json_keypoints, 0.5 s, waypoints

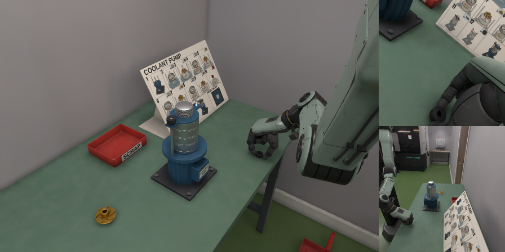R 370 -431 20, 0 0 -100, 100 7 0, 13, tips 20 34 148, 21 78 150, 9 54 76, -14 52 67. Camera 85 327 678, 51 -63 -58, -77 -63 1
{"arm": {"points": [369.8, -430.9, 140.0, 353.5, -431.9, 20.0, 386.3, -429.5, 20.0], "thumb": [20.1, 34.0, 148.3], "index": [21.3, 78.1, 150.0], "middle": [8.6, 53.9, 76.0], "ring": [-14.1, 51.9, 67.0]}}

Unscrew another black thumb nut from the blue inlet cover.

{"arm": {"points": [372.5, -426.0, 221.5, 353.7, -425.9, 101.5, 391.8, -426.9, 101.6], "thumb": [20.1, 30.4, 148.3], "index": [20.9, 81.8, 150.0], "middle": [8.1, 53.7, 83.9], "ring": [-14.1, 50.6, 73.8]}}
